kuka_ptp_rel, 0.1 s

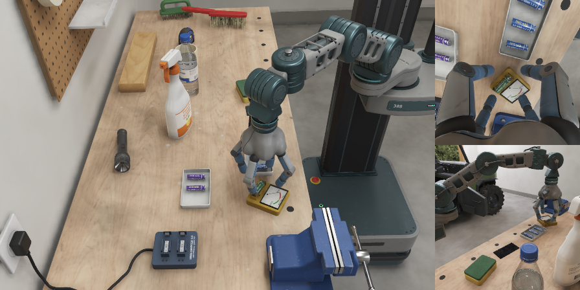R joints 50 -5 53 44 0 83 -105, 538 -491 64, 0 0 -100, 49 87 0, 78, tips 0 -48 158, 49 0 158, 0 48 157, -49 0 158. Torso joints 562. Camera 1268 -574 826, -74 -2 -67, 0 100 -3

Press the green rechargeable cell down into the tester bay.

PTP_REL {A1 0.40, A2 -0.46, A3 -1.92, A4 3.80, A5 0.02, A6 -1.85, A7 0.04}
